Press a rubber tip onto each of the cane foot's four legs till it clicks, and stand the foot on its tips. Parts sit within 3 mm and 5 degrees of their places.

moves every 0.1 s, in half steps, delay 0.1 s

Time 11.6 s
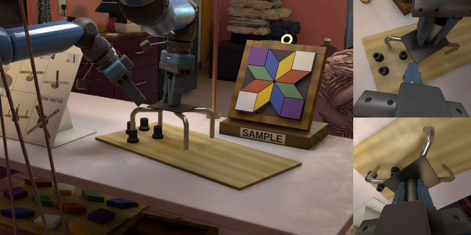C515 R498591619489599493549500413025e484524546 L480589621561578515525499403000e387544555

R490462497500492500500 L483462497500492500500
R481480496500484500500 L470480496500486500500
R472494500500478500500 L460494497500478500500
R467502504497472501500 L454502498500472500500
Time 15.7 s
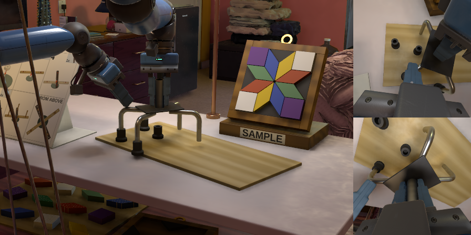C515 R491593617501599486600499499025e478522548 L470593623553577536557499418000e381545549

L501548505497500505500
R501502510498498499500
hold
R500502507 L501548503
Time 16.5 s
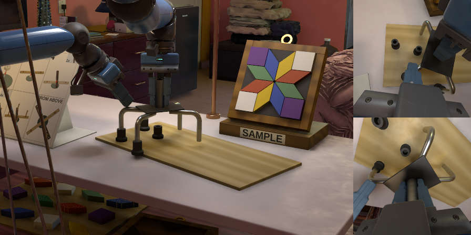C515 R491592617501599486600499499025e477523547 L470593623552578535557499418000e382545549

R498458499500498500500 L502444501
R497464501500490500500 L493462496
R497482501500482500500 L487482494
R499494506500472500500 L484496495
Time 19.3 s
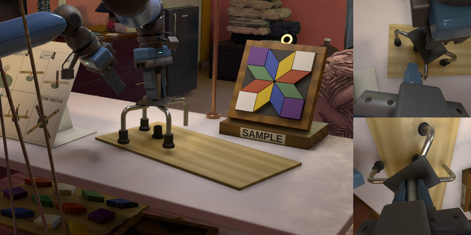C515 R489590624511599489565501576025e474519552 L466584620551578535557499418000e377545545

hold
R502508497500492500500
R505514491500482500500
R508510486500474500500
R511504486500468500500 L502504501
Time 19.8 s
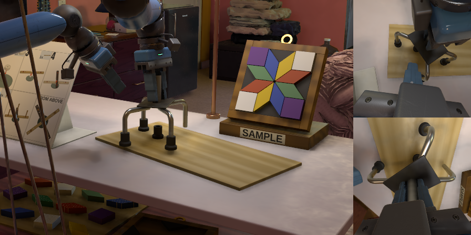C515 R490592623512599490558501582025e474522549 L466584620551578535557499418000e377545545

R511500486500466500500 L502506501
R510500487498466499500 L502506501
R508502491498466499500 L503508502
R507502492500466500500 L503508502
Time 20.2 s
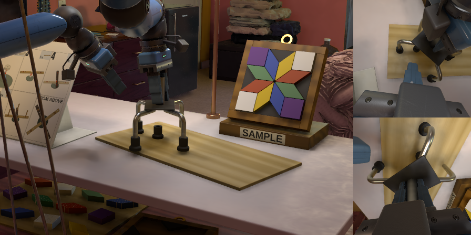C515 R492591620514599493535501594025e474526544 L466585620551578535557499418000e378545545

R505502491500468500500 L503510502
R502500492500468500500 L506510501
R501500494500466500500 L508510502
R500502496500466500500 L507512504
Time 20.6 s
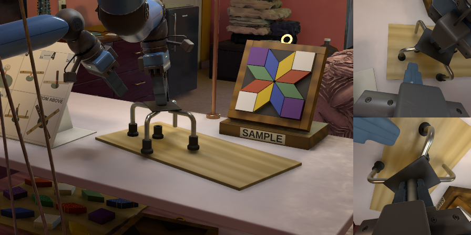C515 R493591618515599497510501600025e474529540 L467586621551578535557499418000e379545546

R498502499500466500500 L507514504
R496502500500466500500 L507516504
R494500499500466500500 L507516504
R494500499500468500500 L509516505
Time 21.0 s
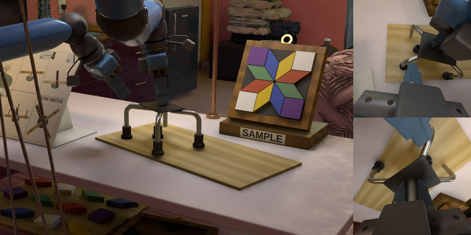C515 R493592618515599501483501599025e474531537 L469589622551578535557499418000e380545547

R494502499500476500500 L507514504
R496502500500484500500 L505510503
R497504501 L502512501
R499506502 L500516500
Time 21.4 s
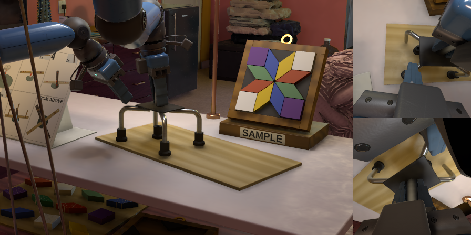C515 R492592618515599504467501594025e473532536 L470592623551578535557499418000e381545548

R501506503 L500524500
R502504504 L502530504
R501504505 L501538505
R502502508 L501546505
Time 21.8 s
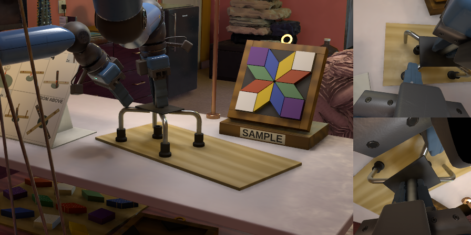C515 R492593618514599504467501595025e474531537 L470593623552577536557499418000e381545549

hold
L501548505
hold
R500502507
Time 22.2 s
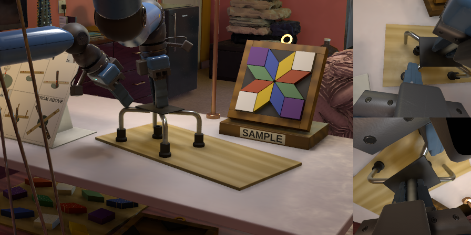C515 R492593618514599503468501595025e474530538 L471593623553577536557499418000e381545549

L500542504
R499500502 L500514504
R498494499 L500482504
R498476499498498499500 L501456505
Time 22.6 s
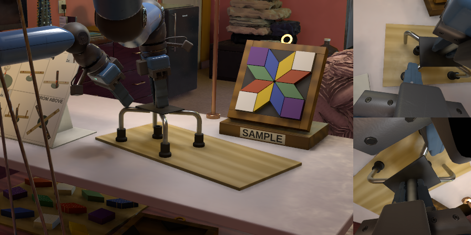C515 R492593618515599504467501595025e474532536 L470593623552578535557499418000e382545549

R498456499 L502446501500502500500
R506462494500492500500 L503462499500508500500
R516482489500482500500 L508480502500514500500
R527496486500474500500 L521494508500520500500
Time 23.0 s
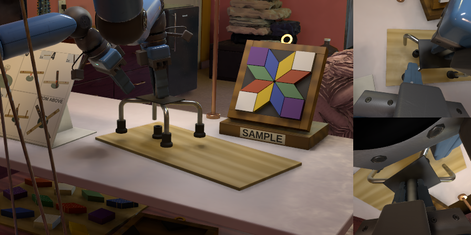C515 R493585617515599504462502593025e474532535 L471584624553578532554499416000e383545551

R533502487500470500500 L530502511500526500500
R538504488497466501500 L537506513500528500500
R536502487497466501500 L539504512500528500500
R534502483500466500500 L545502506500530500500
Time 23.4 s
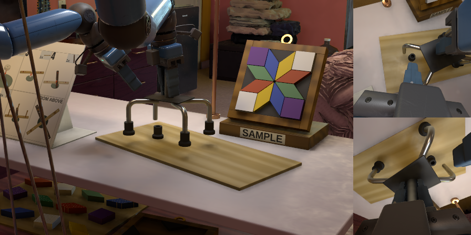C515 R500585614513599507441502581025e477534531 L478584627558578522536499407000e389543558

R531502484500468500500 L547502503500528500500
R523502488500474500500 L539508500500520500500
R516504493500484500500 L526514499500514500500
R509504496498492499500 L513512498
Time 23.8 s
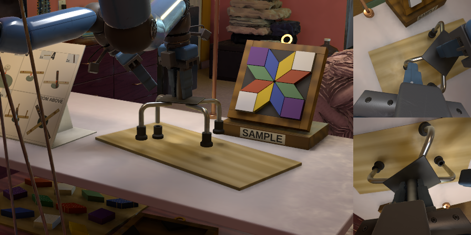C515 R506586611511599510425502566025e479535529 L487585627561578511519499402000e396540564

hold
R498500499500500500500
hold
L500502500
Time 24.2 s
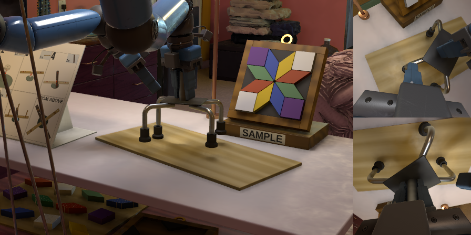C515 R507586611511599509424502564025e479535529 L488585627561578510517499401000e396540565

R499502502 L506506501
R499506502 L511510502498500499500
R499510502 L512514503
R498512499 L514514504
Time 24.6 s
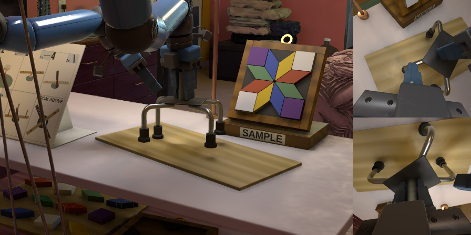C515 R507586611511599509424502564025e479535529 L490586627562578509517498401000e397540565

R498514499 L517512503
R498516499 L517510503
R500510500 L511508502
hold
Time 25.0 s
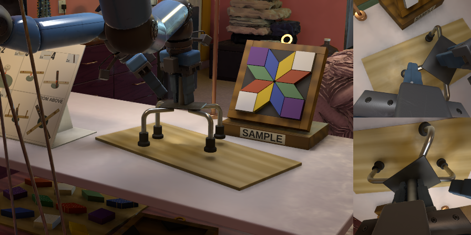C515 R506590611511599509424502564025e479535529 L493589628562578509517498401000e400538567

hold
hold
R498510499 L498518499
R498520499 L499534497
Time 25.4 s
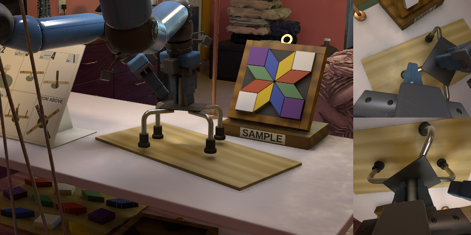C515 R506590611511599509424502565025e479535529 L494589629562578509517498401000e400538568

R502518501 L502538501
R504508505 L505534503
R504502505 L502538504
R503502507501498498500 L502546504501498503500
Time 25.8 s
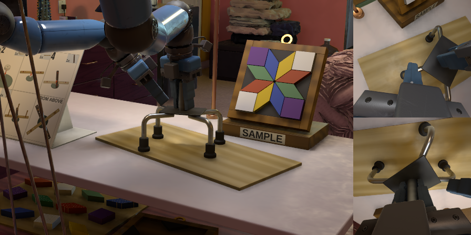C515 R507593611510599509424502565025e479535529 L494593628562578509517498401000e401537568

L502548504
hold
hold
R500500504 L502514504
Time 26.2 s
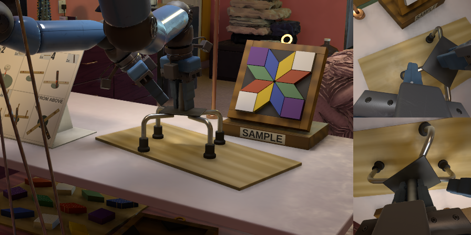C515 R507593611510599509424501565025e480534530 L494593628563577510517499402000e401537568

R497496501 L498482499
R500492500500498500500 L482458480
R501488498502500501500 L460444455
R499486495 L451450442
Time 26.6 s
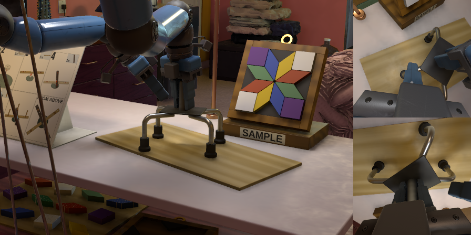C515 R507592612510599510423502564025e479536528 L492588626561579510518498402000e396541563

R499488495502500501500 L458458449
L477478472
hold
R502504504
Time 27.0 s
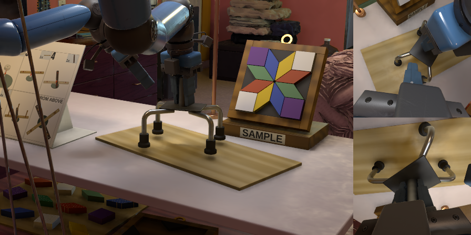C515 R507590611510599511423501564025e479535528 L484580617561578510518499402000e390543557

hold
hold
hold
R495498497 L496498495
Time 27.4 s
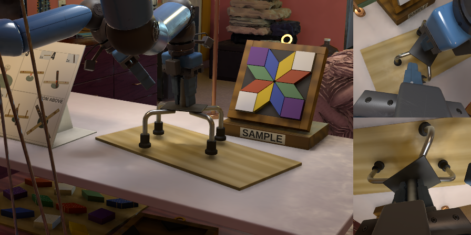C515 R507590611510599510423501564025e479535528 L485581618561578510518498402000e391543557

R497498498
R498500499 L498502499
hold
hold
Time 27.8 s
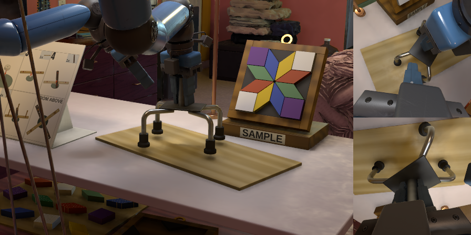C515 R507590611510599511423501564025e479536528 L484580617561578510518499402000e390543557

hold
R498508499
R498516499
R498516499
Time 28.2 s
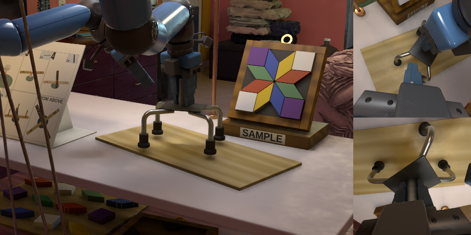C515 R506591611510599511423501564025e479536528 L484580617561578510518499402000e390543557

R500512500
R500508500
hold
hold
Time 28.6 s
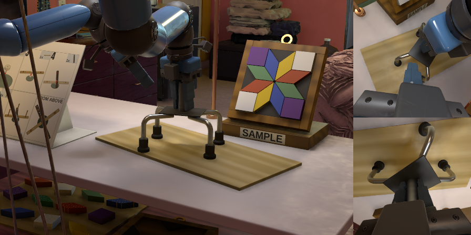C515 R506593611510599511423501564025e479536528 L484580617561578510518499402000e390543557

R500504500500500500520 L494498494500502500540
R500500500500500500540 L489494487500502500540
R500480500500500500540 L484492481500500500540
R500456500500500500540 L480490476500500500540
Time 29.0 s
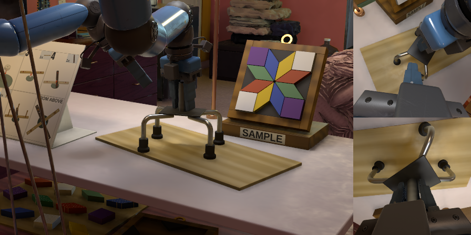C515 R506591611510599510423501564046e479536528 L482579615561578509517499401002e388543555

R500430500500500500540 L476488474500500500540
R499414497500500500533 L476488474500500500540
R499412497 L477488472500500500529
R500422500 L481488474
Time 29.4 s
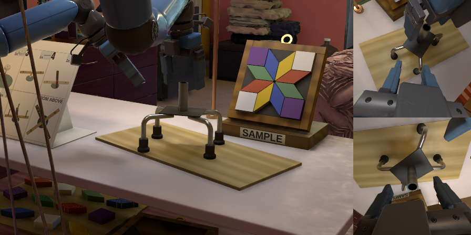C515 R506573611510599511423500564094e479535529 L477575609561578510517499401059e383545550

R502442501 L484494481
R502464501 L490498489
R500484500 L496500495
hold
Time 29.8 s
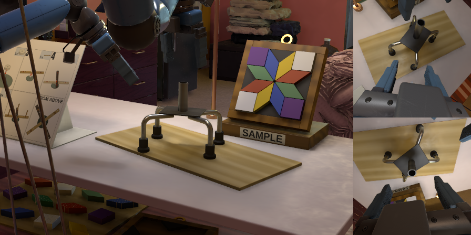C515 R506564611510599511423501564094e480533532 L474574606561578510517499401060e380545548

hold
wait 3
R501504503 L502504501
R502504504
L502502501
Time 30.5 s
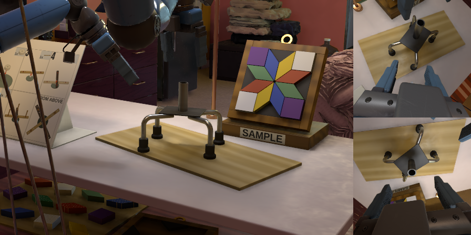C515 R507564611510599511423501564094e480533532 L475574606561578510517499401060e381545548

hold
hold
hold
hold
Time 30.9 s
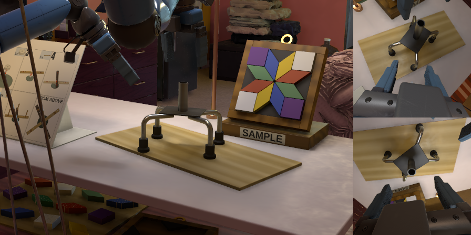C515 R507564611510599511423501564094e480533532 L475574606561578510517499401060e381545548

hold
hold
hold
hold
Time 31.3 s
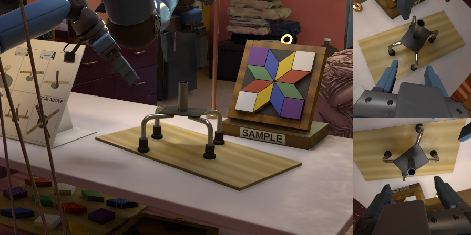C515 R507564611510599511423501564094e480533532 L475574606561578510517499401060e381545548

hold
hold
hold
hold
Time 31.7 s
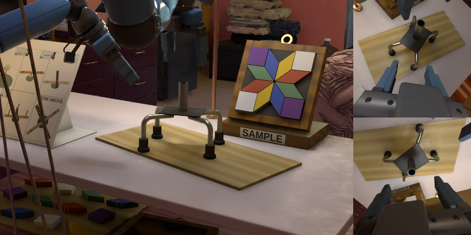C515 R507564611510599511423501564094e480533532 L475574606561578510517499401060e381545548

done
